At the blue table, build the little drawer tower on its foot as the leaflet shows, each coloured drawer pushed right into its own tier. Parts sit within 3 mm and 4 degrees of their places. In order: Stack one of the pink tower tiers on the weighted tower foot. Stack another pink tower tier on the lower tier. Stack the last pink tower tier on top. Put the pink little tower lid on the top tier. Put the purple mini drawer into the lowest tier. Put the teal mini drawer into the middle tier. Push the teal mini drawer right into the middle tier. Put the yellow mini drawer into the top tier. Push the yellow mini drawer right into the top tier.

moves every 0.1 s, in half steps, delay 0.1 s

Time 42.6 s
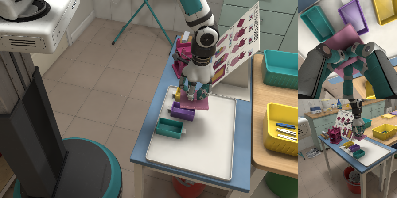C547 R546669424500600498600500493012t500491641i513492643m507515644r492514644l488492643e483527428

R529474611500486500500r506484490
R524472613499488498500
R519472613501488497500
R510472612502486499500i492511493
R506472612499486498500
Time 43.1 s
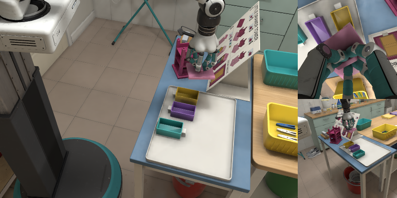C547 R553662456501600497600499506012t500491641i513492643m507515644r491514644l488492643e482526445

R502472613499488498500l510513492
R496474615500488500500i492511494
R489476614500488500500
R482480613501488497500
R479488599501490497500
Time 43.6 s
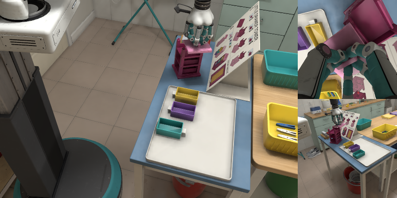C547 R551656488503600496598498518012t500491641i513492643m507515644r491514644l488492643e477527461

R481498581500492500500
R487512548500494500500
R493518520502496499500
R497510503
Rl510514491
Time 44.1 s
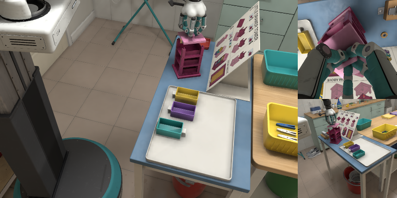C547 R548659501503600496597498522012t500491641i513492643m507515644r491514644l488492643e477530467

Ri493512494
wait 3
R497498497m493485490
Rr506483489
hold
hold
R497506493504498500500
R496516489509496501500
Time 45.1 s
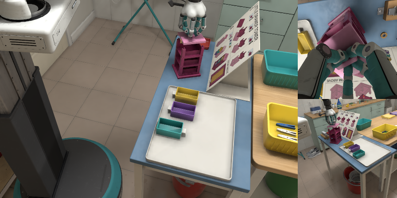C547 R548660500503600499597497523012t500491641i513492643m507515644r491514644l488492643e477530467

R496518491506498500500
R498516494
R497514499i493511495l510515491
R497514499r505484490l509515492
R497514497r505484491
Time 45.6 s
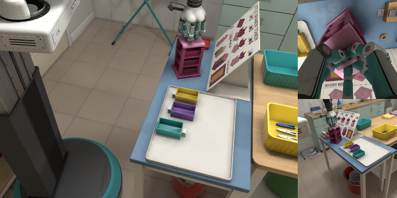C547 R548664500503600501597497524012t500491641i513492643m507515644r491515644l488492643e478532466

Rr506483490
Ri494511495
hold
Rt500502499i495508497m495488493r505488493l509508495
Rt500501500i498503499m498496498r502495498l503504498
R497500497t500499500i501500500m500501500r499500500l499500500
R497498497r499500500
Rt500499500i501500500m501500500r499500500l499500500
Rt500499500i501500500m501500500r499500500
Rt500497500i503500500m502502500r498502500l497500500
Rt500496500i505500500m503503500r496504500l495500500
